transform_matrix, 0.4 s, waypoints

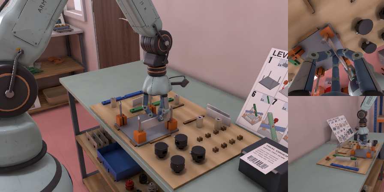R 376 -105 81, -4 -5 -100, -97 -24 6, 5, tips 0 -11 144, 10 5 145, -8 3 144. Base. Camera -223 -582 517, 67 60 -42, 66 -75 -3
matrix: 0.239 -0.970 -0.044 0.376 -0.970 -0.237 -0.053 -0.105 0.041 0.055 -0.998 0.081; gripper: 0.005; thumb: 0.000 -0.011 0.144; index: 0.010 0.005 0.145; middle: -0.008 0.003 0.144
base: 0.000 0.000 0.000

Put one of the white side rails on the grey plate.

matrix: 0.240 -0.968 -0.074 0.377 -0.970 -0.237 -0.044 -0.106 0.025 0.082 -0.996 0.076; gripper: 0.000; thumb: 0.000 -0.009 0.144; index: 0.004 0.002 0.142; middle: -0.005 0.003 0.143
